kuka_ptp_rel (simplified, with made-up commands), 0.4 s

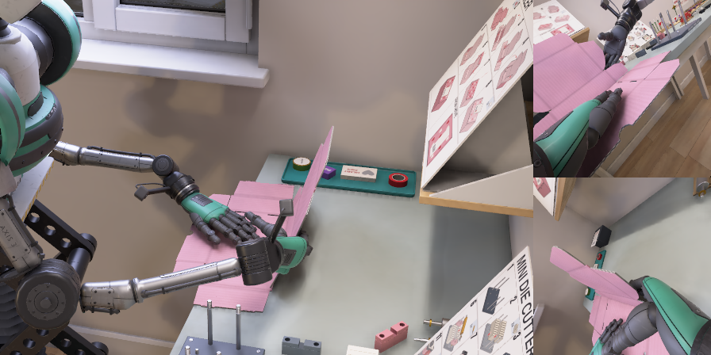R joints 27 16 -18 81 80 -65 41, 526 -11 911, -29 95 -13, 85 20 -49, 96, tips 15 -12 123, 21 100 126, 4 106 126, -13 107 122, -28 105 102. L joints -17 16 -5 111 55 -40 -45, 397 123 753, 24 -29 -92, -75 54 -37, 30, tips 55 -104 74, 27 -143 97, 4 -154 101, -18 -146 96, -40 -123 85. Torso joints 288. Base. Camera 504 -1256 1704, 0 88 -48, 100 1 2

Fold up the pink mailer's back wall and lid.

R: PTP_REL {A1 1.90, A2 0.73, A3 -2.44, A4 -2.52, A5 3.17, A6 -6.20, A7 -24.22}
R: SET_index({index_x -0.2, index_y -2.1, index_z 0.0})
L: PTP_REL {A1 -0.03, A2 -0.01, A3 0.00, A4 0.06, A5 -0.05, A6 0.00, A7 0.03}
L: GRIP(26.7)
L: SET_middle({middle_x -0.3, middle_y -0.5, middle_z -1.0})
L: SET_ring({ring_x 0.6, ring_y 2.3, ring_z 2.2})
L: SET_little({little_x 0.9, little_y 0.7, little_z 0.6})
